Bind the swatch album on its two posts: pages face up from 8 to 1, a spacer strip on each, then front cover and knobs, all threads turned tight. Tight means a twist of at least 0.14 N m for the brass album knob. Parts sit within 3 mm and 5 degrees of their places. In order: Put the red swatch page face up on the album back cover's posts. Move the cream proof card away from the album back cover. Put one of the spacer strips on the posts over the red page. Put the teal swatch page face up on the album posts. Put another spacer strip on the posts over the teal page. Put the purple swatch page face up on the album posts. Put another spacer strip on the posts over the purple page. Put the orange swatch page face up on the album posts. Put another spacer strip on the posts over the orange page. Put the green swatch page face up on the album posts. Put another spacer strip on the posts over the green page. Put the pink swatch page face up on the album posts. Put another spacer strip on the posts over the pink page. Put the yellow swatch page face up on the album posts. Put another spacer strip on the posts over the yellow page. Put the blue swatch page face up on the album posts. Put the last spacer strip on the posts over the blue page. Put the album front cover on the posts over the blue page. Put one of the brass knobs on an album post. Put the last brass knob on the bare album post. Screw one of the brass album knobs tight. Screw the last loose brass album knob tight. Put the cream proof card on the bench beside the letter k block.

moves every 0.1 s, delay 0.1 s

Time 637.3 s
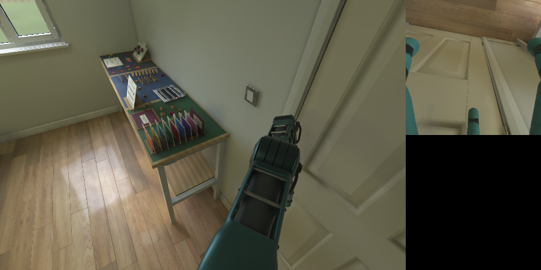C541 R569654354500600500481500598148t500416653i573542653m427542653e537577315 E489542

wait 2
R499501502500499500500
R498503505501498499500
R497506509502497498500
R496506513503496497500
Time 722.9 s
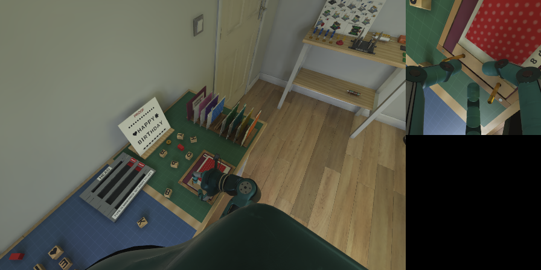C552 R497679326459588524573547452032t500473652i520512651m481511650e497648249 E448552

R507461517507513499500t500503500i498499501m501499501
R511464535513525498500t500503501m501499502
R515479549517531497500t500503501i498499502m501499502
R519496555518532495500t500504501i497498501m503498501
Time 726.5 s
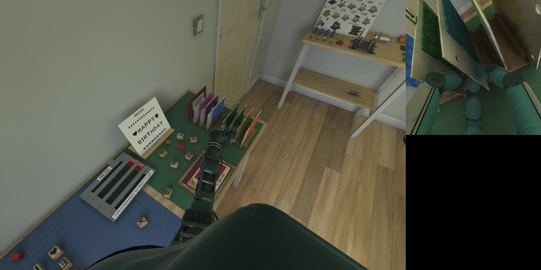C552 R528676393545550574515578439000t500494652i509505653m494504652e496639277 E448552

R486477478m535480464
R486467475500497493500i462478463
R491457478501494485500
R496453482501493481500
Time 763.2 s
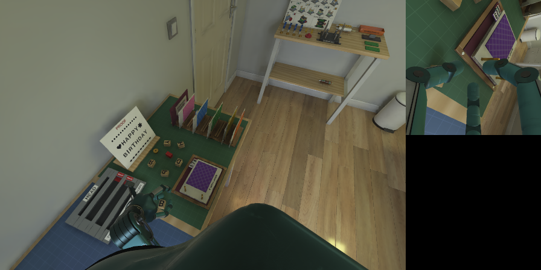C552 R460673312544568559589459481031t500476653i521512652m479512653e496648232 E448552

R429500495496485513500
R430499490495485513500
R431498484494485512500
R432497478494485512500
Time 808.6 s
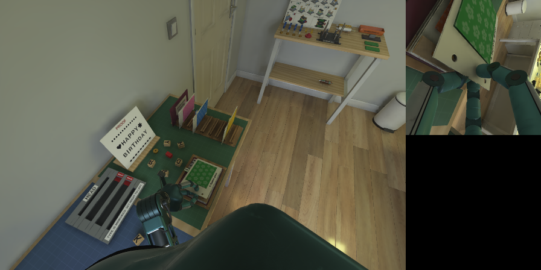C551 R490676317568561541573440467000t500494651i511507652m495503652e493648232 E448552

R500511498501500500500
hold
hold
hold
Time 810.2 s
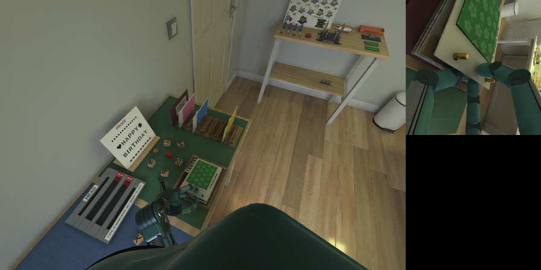C551 R490680317570556544571440463012t500489650i514508652m486508652e495648228 E448552

R497501495t500491504m501499500
R495501490t500491504
R494498487t500487504i503502501m498501500
R494489486t500486504
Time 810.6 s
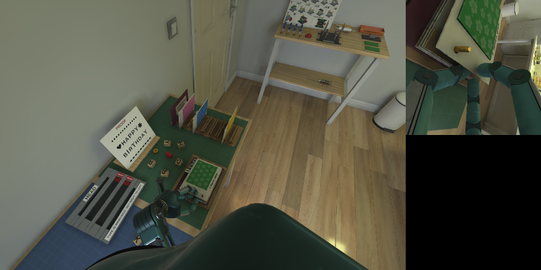C552 R489680314570556544571440463014t500485652i514508652m486508653e496648227 E448552

R490480485499498501500t500492501i502501500m498501500
R472482476495493506500t500497499i506503500m494503500
R453490465489487511500t500501498
R442496458486484513500
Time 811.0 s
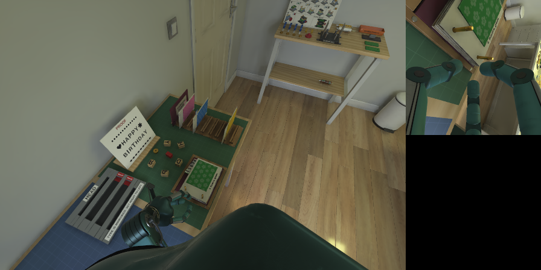C552 R480674305564562546577442471028t500474654i518510653m482510653e499647226 E448552

R440499457486483513500
R441500457486484512500
R441500457485485512500
R441501456485485512500
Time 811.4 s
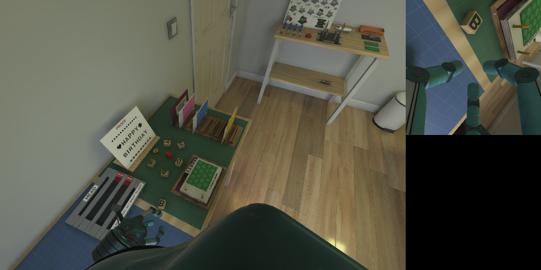C551 R455674287540580544589454502032t500475653i521512653m479512653e500648231 E448552

R442502455485485511500
R443502454485486511500
R443502453485486511500
R443501453485485510500
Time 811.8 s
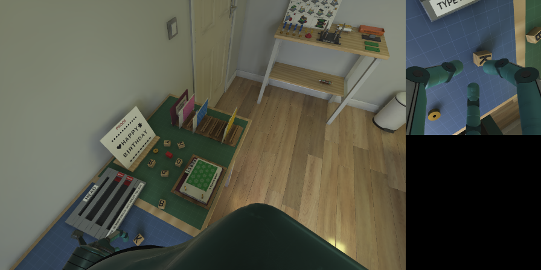C551 R431675267519593533591471529032t500475653i521512653m479512653e493649237 E448552

R443501452484485510500
R443501452484486510500
R444502451484486510500
R445501451485486509500
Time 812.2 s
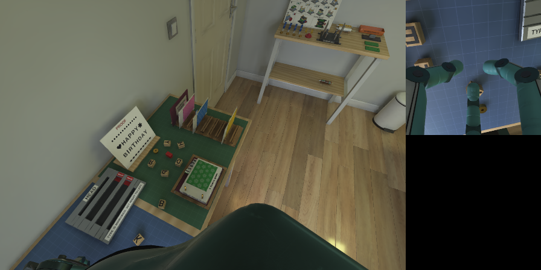C552 R408675247501599514585491552032t500475653i521512653m479512653e481648239 E448552

R446500450485487509500
R447499449484487510500
R447500448484487510500
R448499448485487510500
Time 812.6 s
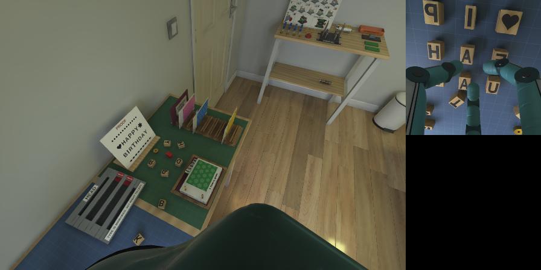C551 R386675225489599492573514567032t500475653i521512653m479512653e468646239 E448552

R449499446485488510500
R451500444486489511500
R454502446487491512500
R467503459490494510500
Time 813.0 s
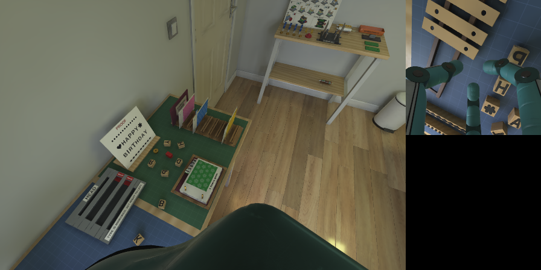C552 R365675201479593470557536574032t500475653i521512653m479512653e454641236 E448552

R481503475493497507500
R491501488
R497500497
hold
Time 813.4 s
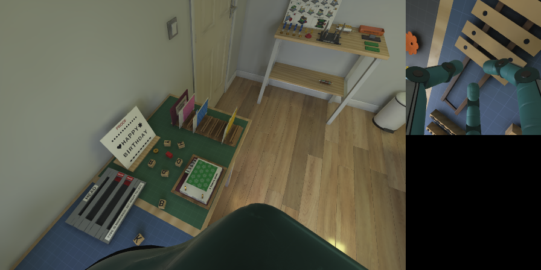C551 R358676191474589462551546573032t500475653i521512653m479512653e448638233 E448552

hold
R495512496
R490523492
R491522492
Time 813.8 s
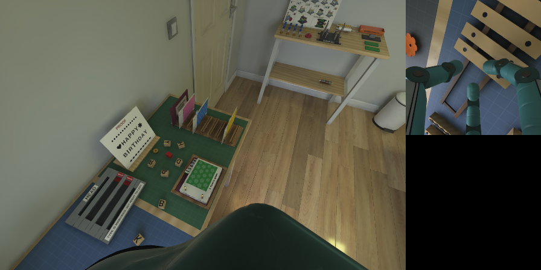C552 R357679190474589462551547572032t500475653i521512653m479512653e447637233 E448552

R495514496500501501500
R500507497
R504503497
R506501496
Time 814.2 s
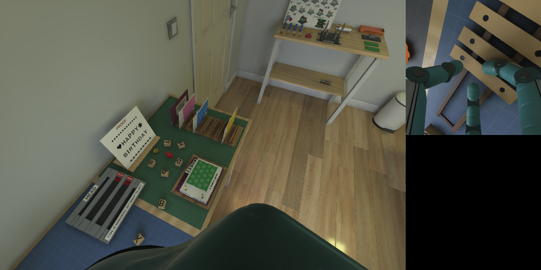C552 R355684188473588462551547572032t500475653i520512652m479512653e445636232 E448552

R507500496
R504501498i501501500
R499501500
R498502501
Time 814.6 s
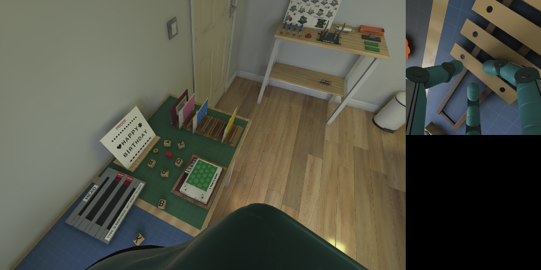C551 R357684187473588462551547572032t500475653i520512652m479512653e447637231 E448552

R499504501
R500504500
R500504500
hold
